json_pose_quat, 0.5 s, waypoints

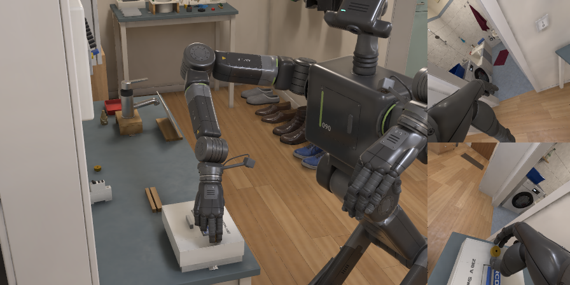R 453 -20 96, -1 0 -100, 55 84 -1, 28, tips 15 25 124, 23 68 126, 7 68 125, -10 40 66, -22 39 60. L 409 445 447, 0 0 -100, -100 0 0, 96, tips 15 12 123, 21 -106 124, 4 -106 125, -13 -107 122, -28 -104 102. Base. Camera 1104 1034 991, -47 -76 -45, -86 52 1
{"right": {"position": [0.453, -0.020, 0.096], "rotation": [0.004, -0.286, -0.958, 0.003], "gripper": 0.028, "thumb": [0.015, 0.025, 0.124], "index": [0.023, 0.068, 0.126], "middle": [0.007, 0.068, 0.125], "ring": [-0.010, 0.040, 0.066], "little": [-0.022, 0.039, 0.060]}, "left": {"position": [0.409, 0.445, 0.447], "rotation": [0.003, 0.708, -0.707, 0.000], "gripper": 0.096, "thumb": [0.015, 0.012, 0.123], "index": [0.021, -0.106, 0.124], "middle": [0.004, -0.106, 0.125], "ring": [-0.013, -0.107, 0.122], "little": [-0.028, -0.104, 0.102]}, "base": [0.000, 0.000, 0.000]}

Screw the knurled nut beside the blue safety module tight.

{"right": {"position": [0.454, -0.020, 0.096], "rotation": [0.001, -0.021, -1.000, 0.003], "middle": [0.007, 0.068, 0.126]}, "left": {"position": [0.410, 0.445, 0.446]}}
